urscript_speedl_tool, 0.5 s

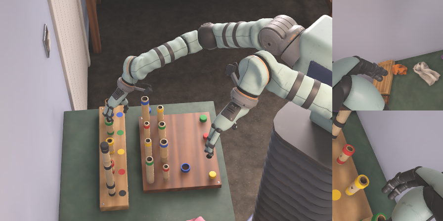R -187 1519 1248, 0 100 1, -82 1 -57, 47, tips 12 9 104, 20 69 105, 5 69 105. L 127 1071 804, 0 100 0, 69 0 73, 81, tips 13 10 103, 18 -89 104, 3 -90 105. Base. Camera 1668, -1 77 64, 100 1 0

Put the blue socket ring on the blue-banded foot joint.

speedl(in_tool([0.254, -0.124, 0.000, -0.01, 0.00, 0.00]), a=5) # right
rq_move(107) # right
set_thumb([0.000, 0.000, 0.000]) # right
set_index([0.000, 0.000, 0.000]) # right
set_middle([0.000, 0.000, 0.000]) # right
speedl(in_tool([0.000, 0.000, 0.000, 0.00, 0.00, 0.00]), a=5) # left
rq_move(0) # left
set_thumb([0.000, 0.000, 0.000]) # left
set_index([0.000, 0.000, 0.000]) # left
set_middle([0.000, 0.000, 0.000]) # left
set_base([0.000, 0.000, 0.000])
